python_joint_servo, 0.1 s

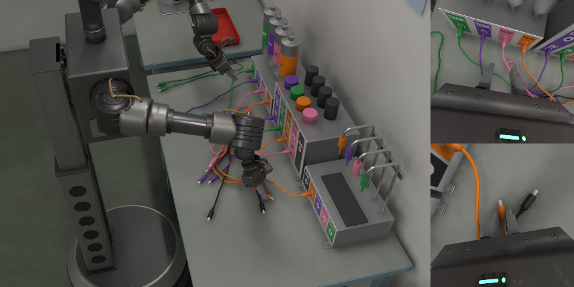R joints 85 21 -127 95 -69 -33 37, 543 -292 16, 33 -36 -87, -73 -68 0, 16. L joints 100 33 -121 121 -59 -40 -8, 555 232 158, 57 0 -82, 0 -100 0, 34. Torso joints 786. Base. Camera 108 -1380 1420, 16 69 -70, 97 -23 -1
right.servo_j([1.476, 0.358, -2.218, 1.662, -1.202, -0.573, 0.646])
right.gripper.move(0.016)
left.servo_j([1.743, 0.575, -2.116, 2.104, -1.030, -0.699, -0.132])
left.gripper.move(0.034)
torso.move(0.786)
base.move(0.000, 0.000, 0.000)

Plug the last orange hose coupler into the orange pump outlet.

right.gripper.move(0.000)
